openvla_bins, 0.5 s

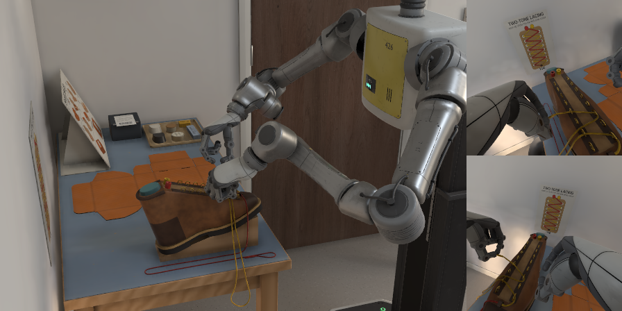R -43 20 1680, 1 100 -3, -95 0 -30, 4, tips 17 36 122, 19 66 124, 7 47 80, -11 43 71. L -31 112 1551, -13 75 65, 96 -8 28, 0, tips 18 -44 123, 19 -58 124, 7 -48 68, -11 -46 60. Base. Camera 935, -2 -91 -41

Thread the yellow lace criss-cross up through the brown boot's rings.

128 128 128 127 128 126 11 128 128 128 128 128 128 128 128 128 128 128 128 150 109 43 117 130 122 0 128 128 128 128 128 128 128 128 128 128 128 128 128 128 128
